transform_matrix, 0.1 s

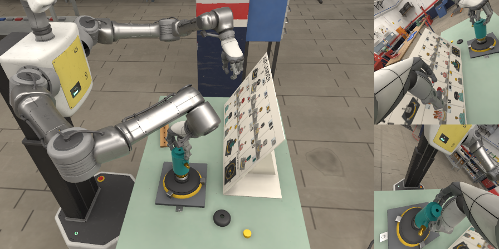R 577 -247 184, 0 0 -100, -73 69 0, 51, tips 13 18 134, 26 84 135, 7 84 135, -11 47 60. L 731 139 254, 0 0 -100, -54 84 0, 15, tips 16 -29 122, 18 -72 124, 7 -47 80, -11 -44 71. Base. Camera 729 -917 910, -13 74 -66, 99 14 -4
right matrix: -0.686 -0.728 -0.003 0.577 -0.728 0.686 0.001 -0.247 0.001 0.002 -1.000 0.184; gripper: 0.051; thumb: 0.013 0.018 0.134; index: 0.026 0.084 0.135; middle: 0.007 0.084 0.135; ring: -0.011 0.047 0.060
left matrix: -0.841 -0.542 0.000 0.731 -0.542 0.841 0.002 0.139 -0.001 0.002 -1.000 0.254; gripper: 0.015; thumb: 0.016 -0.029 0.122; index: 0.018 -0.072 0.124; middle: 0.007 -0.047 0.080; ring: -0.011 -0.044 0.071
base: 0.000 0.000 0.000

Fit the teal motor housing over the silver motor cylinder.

right matrix: -0.686 -0.727 -0.002 0.577 -0.727 0.686 0.000 -0.247 0.001 0.002 -1.000 0.180; gripper: 0.036; thumb: 0.012 0.038 0.130; index: 0.025 0.074 0.135; middle: 0.007 0.074 0.133
left matrix: -0.841 -0.542 0.000 0.731 -0.542 0.841 0.000 0.139 0.000 0.000 -1.000 0.254; gripper: 0.014
